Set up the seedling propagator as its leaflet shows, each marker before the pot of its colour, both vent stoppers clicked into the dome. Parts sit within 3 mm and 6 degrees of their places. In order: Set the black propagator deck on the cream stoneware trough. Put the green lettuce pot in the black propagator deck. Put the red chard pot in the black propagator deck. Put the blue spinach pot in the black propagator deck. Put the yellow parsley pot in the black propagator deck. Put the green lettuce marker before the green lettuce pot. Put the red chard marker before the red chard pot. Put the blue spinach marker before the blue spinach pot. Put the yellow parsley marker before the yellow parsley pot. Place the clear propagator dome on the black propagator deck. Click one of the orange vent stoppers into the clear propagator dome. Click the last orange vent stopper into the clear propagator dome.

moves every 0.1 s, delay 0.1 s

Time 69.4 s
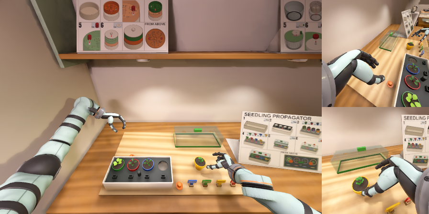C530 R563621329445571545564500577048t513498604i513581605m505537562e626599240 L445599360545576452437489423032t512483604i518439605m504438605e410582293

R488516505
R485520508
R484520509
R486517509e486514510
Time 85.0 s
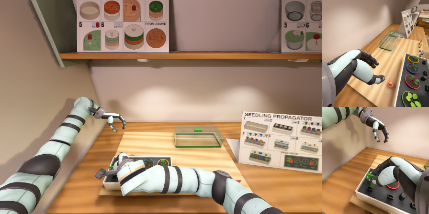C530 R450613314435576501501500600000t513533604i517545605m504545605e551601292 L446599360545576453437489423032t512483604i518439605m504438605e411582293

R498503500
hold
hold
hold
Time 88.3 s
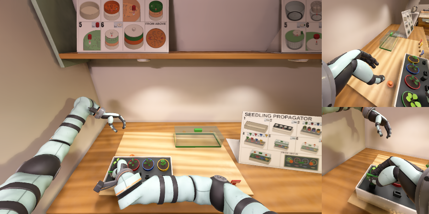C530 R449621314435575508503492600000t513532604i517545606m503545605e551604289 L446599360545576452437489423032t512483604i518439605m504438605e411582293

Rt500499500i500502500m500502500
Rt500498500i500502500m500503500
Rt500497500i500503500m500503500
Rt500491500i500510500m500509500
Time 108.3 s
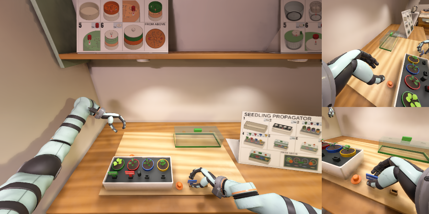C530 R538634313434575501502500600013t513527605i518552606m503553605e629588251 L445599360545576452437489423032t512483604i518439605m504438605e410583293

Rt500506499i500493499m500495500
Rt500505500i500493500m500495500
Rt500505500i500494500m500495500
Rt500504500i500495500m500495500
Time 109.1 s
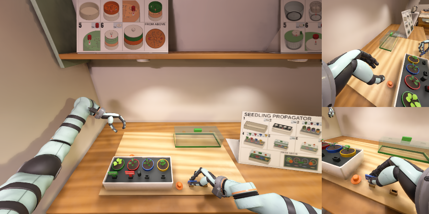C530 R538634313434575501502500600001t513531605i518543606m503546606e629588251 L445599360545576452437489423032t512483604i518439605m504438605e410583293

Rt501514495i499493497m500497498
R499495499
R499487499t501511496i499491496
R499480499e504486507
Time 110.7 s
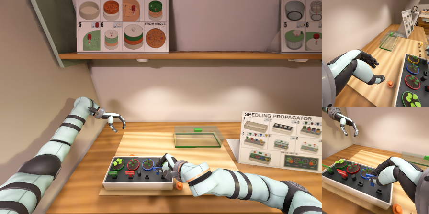C530 R494612314435576501501500600000t512533604i517544606m503546605e594599285 L445599360545576453437489423032t512483604i518439605m504438605e411583293

R475503500
R487503499e487503504
R496500499e496499503
hold
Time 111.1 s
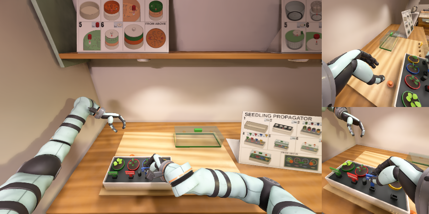C530 R486614314435576501502500600000t512533604i517544606m503546605e587601287 L445599360545576452437489423032t512483604i518439605m504438605e411583293

hold
hold
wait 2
R502499499
hold
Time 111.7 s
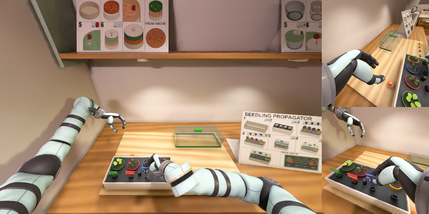C530 R487614314434576501502500600000t512533604i517544606m503546605e587601287 L445599360545576453437489423032t512483604i518439605m504438605e411583293

hold
hold
R501501499500503500500
R501503498500506500500
R500503498500506500500
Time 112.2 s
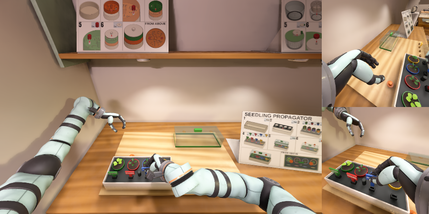C530 R487614315434576503505500600000t512533604i517544606m503546605e585603286 L445599360545576452437489423032t512483604i518439605m504438605e411583293

R500503498500505499500
R500504498
R501505499
R501504499
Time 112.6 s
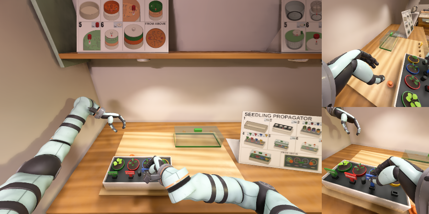C530 R487617314435576506510500599000t512533604i517544606m503546605e584605285 L445599360545576453437489423032t512483604i518439605m504438605e411583293

R501504499
hold
hold
hold
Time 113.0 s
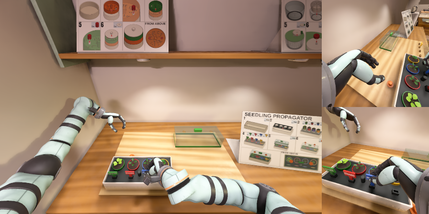C530 R487618314436576506510500599000t512533604i517544606m503546605e584606285 L445599360545576453437489423032t512483604i518439605m504438605e411583293

R501503499
R501507499
R500504499
hold
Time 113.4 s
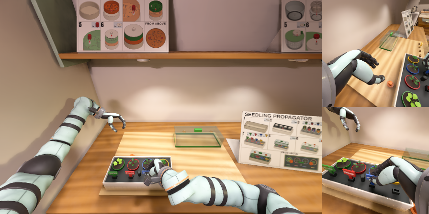C530 R487621314436576506510500599000t512533604i517544606m503546605e584607284 L445599360545576452437489423032t512483604i518439605m504438605e411583293

R501499499
hold
hold
Re497509492
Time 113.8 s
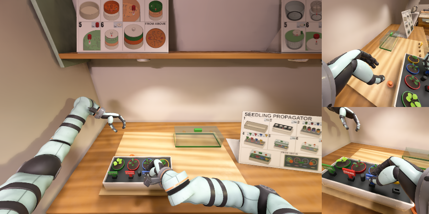C530 R487621314436576506510500599000t512533604i517544606m503546605e585607284 L445599360545576453437489423032t512483604i518439605m504438605e411583293

Ri500492497m501496498e492520483
Re490523480
hold
hold
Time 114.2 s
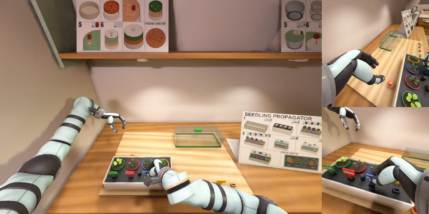C530 R487621314436576506510500599000t512533605i518544606m504546605e582614277 L445599360545576453437489423032t512483604i518439605m504438605e411583293

hold
Rt501509497i499493498
Rt500504499i500497499m500499499
Rt500499500i500500499m500501500
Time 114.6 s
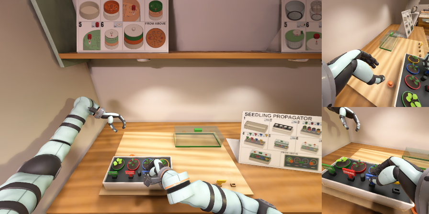C530 R487621314436576506510500599000t513533605i518545606m504546605e582614277 L445599360545576452437489423032t512483604i518439605m504438605e411583293

Rt500499500i500501500
Rt500498500i500502500m500502500
Rt500498500i500502500m500503500
Rt500496500i500505500m500505500
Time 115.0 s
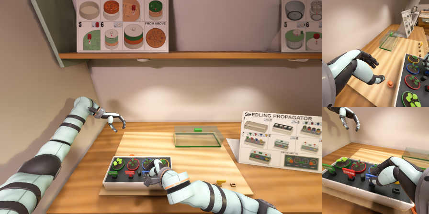C530 R487621314436576506510500599004t513531605i518547606m504548605e582614277 L445599360545576452437489423032t512483604i518439605m504438605e411583293

Rt500491499i500510499m500509500
Rt500492500i500509500m500507500
Rm500504500
Rt500498500
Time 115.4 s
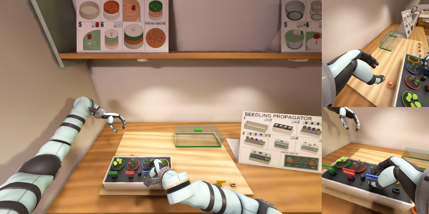C530 R487621314436576506510500599020t512523604i518555605m504556605e582614277 L445599360545576452437489423032t512483604i518439605m504438605e411583293

hold
R501498499
R504492499
R509484499
R520482504
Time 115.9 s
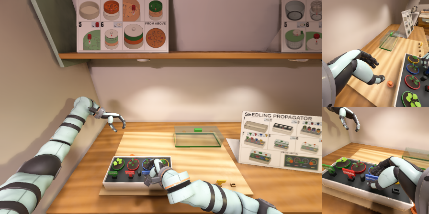C530 R488619314436576506510500599022t512522604i518557606m504557605e583613277 L445599360545576452437489423032t512483604i518439605m504438605e411583293

R531485510
R539491515
R543497519500499501500
R545501520500498500500
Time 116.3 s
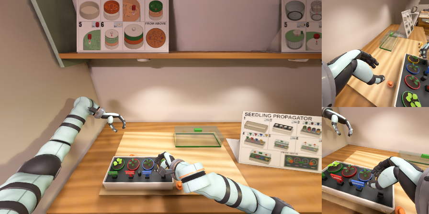C530 R502614320435576506510500600022t512522604i518557606m504557605e598607275 L445599360545576452437489423032t512483604i518439605m504438605e411583293

R545501519
R546501516501499500500e539476482
R547501511
R548501504500499500500
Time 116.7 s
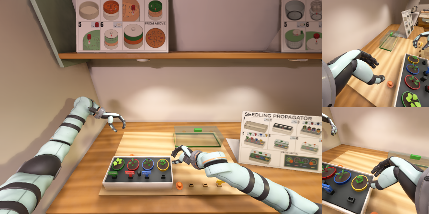C530 R522615328435576505508500600022t512522604i518557606m504557605e615597267 L445599360545576452437489423032t512483604i518439605m504438605e410583293

R548502498500498500500
R547501492
R546501486500499501500
R544502481
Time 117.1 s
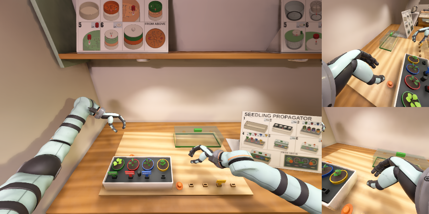C530 R543616327435576504506500600022t512522604i518557606m504557605e630584252 L445599360545576452437489423032t512483604i518439605m504438605e410583293

R542502478500499500500
R541501476500498500500
R540501475
R531502481499499500500
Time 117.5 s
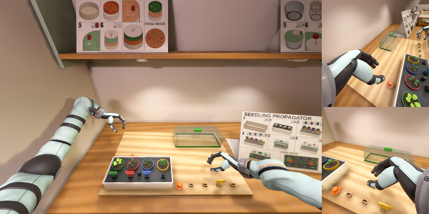C530 R563617318434575503504499600022t512522604i518557606m504557605e637562237 L445599360545576452437489423032t512483604i518439605m504438605e410583293

R519503489
R513504494500499500500
R512503494
R512503493
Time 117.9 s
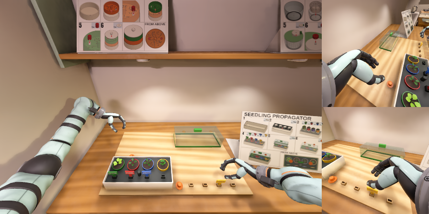C530 R572619314434575502502499600022t512522604i518557606m504557605e637550236 L445599360545576452437489423032t512483604i518439605m504438605e410583294

R513504494e499494498 Le501500501
R514507496e502512490 Le502500501
R513507497e503521486
R508503497e502512490
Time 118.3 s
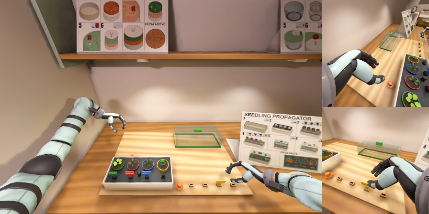C530 R578622312434575502502500600022t512522604i518557606m504557605e638553233 L445599360545576452437489423032t512483604i518439605m504438605e411583294

Re500505498
hold
hold
R499498499
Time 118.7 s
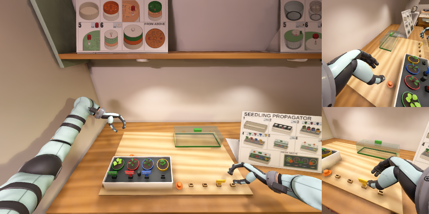C530 R580623312434575502502500600022t512522604i518557606m504557605e638553232 L445599360545576452437489423032t512483604i518439605m504438605e411583294

hold
R497503499
R492510501
R489514502
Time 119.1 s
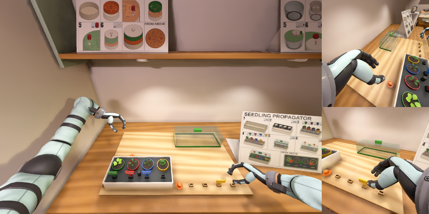C530 R578624312434575502502500600022t512522604i518557606m504557605e638554235 L445599360545576453437489423032t512483604i518439605m504438605e411583294

R487515501500499500500e500516511 Le501499501
R487515501
R488514500500501499500
R490510499
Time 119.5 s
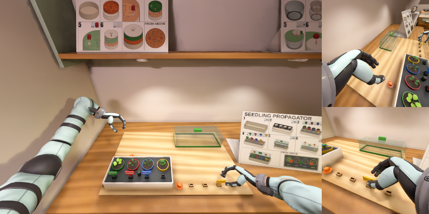C530 R573632313434575500501500600022t512522604i518557606m504557605e638565235 L445599360545576452437489423032t512483604i518439605m504438605e411583293

R495505499
hold
hold
hold
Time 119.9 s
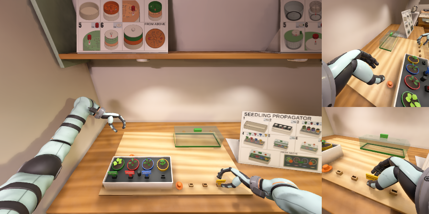C530 R571634313434575501502500600022t512522604i518557606m504557605e637570235 L445599360545576453437489423032t512483604i518439605m504438605e411583294

hold
hold
R499498498
R498498498
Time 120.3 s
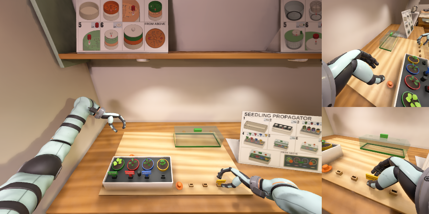C530 R571634313434575501502500600022t512522604i518557606m504557605e637570234 L445599360545576453437489423032t512483604i518439605m504438605e411583294

hold
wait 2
Rt500505500i500494500m500495500
hold
Rt500505500i500493499m500495500
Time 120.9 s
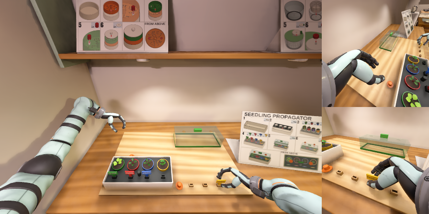C530 R571634313434575501502500600018t512524604i518554606m504554605e637570234 L445599360545576452437489423032t512483604i518439605m504438605e411583294

Rt500504500i500493499m500495500
Rt500504500i500494500m500495500
Rt500504500m500495500
Rt500504500i500495500m500495500
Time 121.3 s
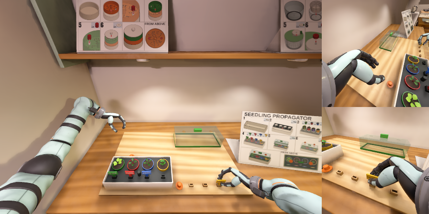C530 R571634313434576501502500600006t513529604i518546606m504548605e637570234 L445599360545576452437489423032t512483604i518439605m504438605e411583294

Rt500505500m500495500
R499494499t500501500i500498500m500500499
R499487499t501505498i499496498m500500499
R496483499t501510496i499494497m500498498
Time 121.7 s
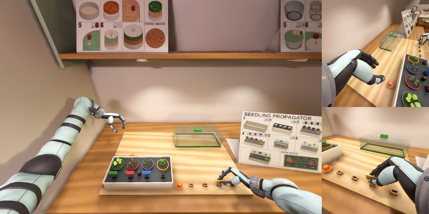C530 R571632313435576501502500600002t513531605i518544606m504546605e637568234 L445599360545576452437489423032t512483604i518439605m504438605e410583293

R489483501t501511496i499493497
R478484504
R466485506i499492497m500496498
R458486508
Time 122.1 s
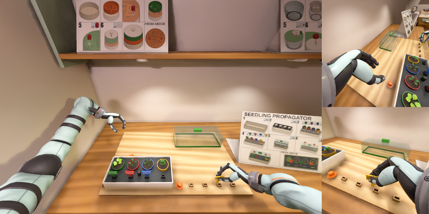C530 R564626314435576501502500600000t513532604i518544606m504546605e636575236 L445599360545576453437489423032t512483604i518439605m504438605e411583294

R455486509m500496499
R455486509
R455486509
R454485508
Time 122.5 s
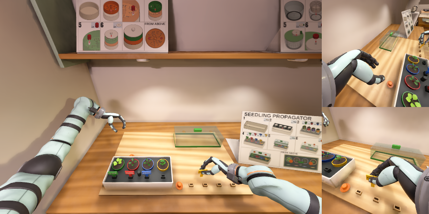C530 R544620319434576501502500600000t512532604i517544605m503545605e627592248 L445599360545576452437489423032t512483604i518439605m504438605e411583293

R454485505
R454485499
R455486491
R458488486
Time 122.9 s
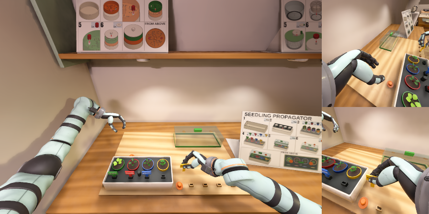C530 R523615320435576501502500600000t512532604i517544605m503545605e613603263 L445599360545576452437489423032t512483604i518439605m504438605e411583293

R460492484
R466497488500499500500
R475501494
R485503497
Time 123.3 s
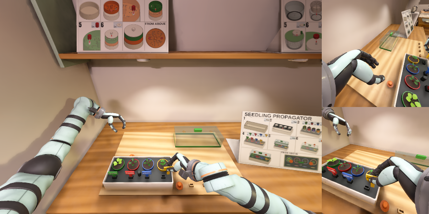C530 R507612314435576501501500600000t512532604i517544605m503545605e600609271 L445599360545576453437489423032t512483604i518439605m504438605e411583293

hold
hold
R501498499
hold
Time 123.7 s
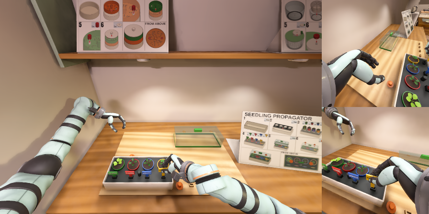C530 R504613314435576501501500600000t512532604i517544605m503545605e599610271 L445599360545576452437489423032t512483604i518439605m504438605e411583293

R501500500501501500500
R501503500502503500500
R501504500502504500500
R501504500502504500500
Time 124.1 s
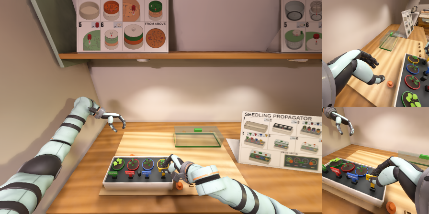C530 R505614315435576504504498600000t512532604i517544605m503545605e598612269 L445599360545576452437489423032t512483604i518439605m504438605e411583293

R501504499502503500500
R501504499
R501504499
R501504499
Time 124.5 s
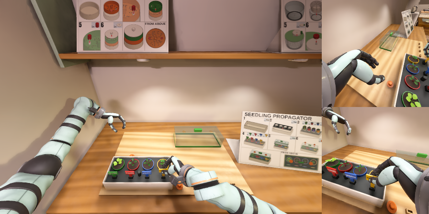C530 R505617315435575508507496600000t512532604i517544605m503545605e598614267 L445599360545576453437489423032t512483604i518439605m504438605e411583293

R500503499
hold
hold
hold
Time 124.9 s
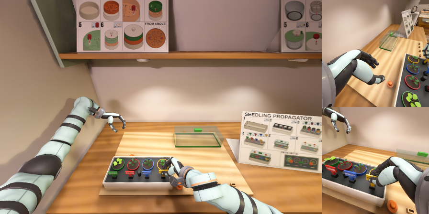C530 R505618315435575508507496600000t512532604i517544605m503545605e598614266 L445599360545576452437489423032t512483604i518439605m504438605e411583293

hold
Rt500510496i500493497
R502499500
hold
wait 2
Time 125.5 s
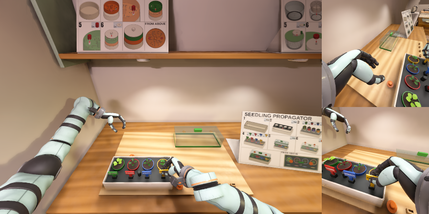C530 R505618315435575508507496600000t512532604i518543605m503545605e598614266 L445599360545576452437489423032t512483604i518439605m504438605e411583293

R500503499e502499500
R500507499e502500498
R500505498e501501497
Re500500499
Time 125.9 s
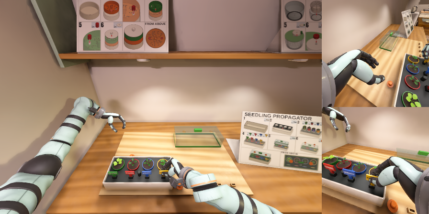C530 R505621315435575508507496600000t512532604i518544605m503545605e599614265 L445599360545576453437489423032t512483604i518439605m504438605e411583293

hold
hold
Rt500507497i500495498m500497498
Rt500503499i500498499m500499499
Rt500499500i500501500m500501500
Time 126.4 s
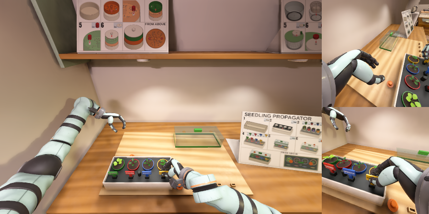C530 R505621315435575508507496600000t512531604i518544605m503545605e599614265 L445599360545576452437489423032t512483604i518439605m504438605e411583293

Rt500499500i500502500m500502500
Rt500498500i500502500m500502500
Rt500498500i500502500m500503500
Rt500494500i500507500m500507500
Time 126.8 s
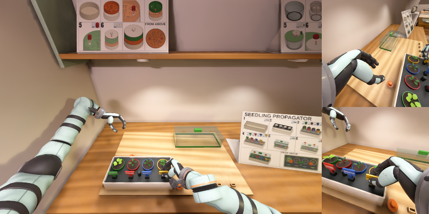C530 R505621315435575508507496600005t512529604i518546605m503548605e599614265 L445599360545576452437489423032t512483604i518439605m504438605e411583293

Rt500492500i500510500m500509500
Rt500494500i500509500
hold
hold
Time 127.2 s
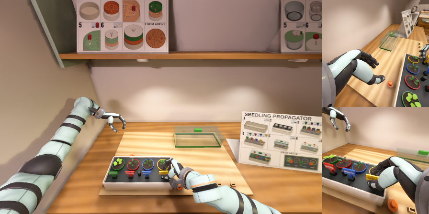C530 R505621315435575508507496600021t512523604i518556605m503556605e598614265 L445599360545576453437489423032t512483604i518439605m504438605e411583293

hold
R501497499
R505490499
R509482498
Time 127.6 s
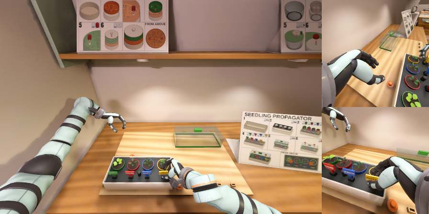C530 R506618315435575508507496600022t512522604i518556605m503556605e599614266 L445599360545576452437489423032t512483604i518439605m504438605e411583293

R514474498
R518468498
R516473498
R512481498
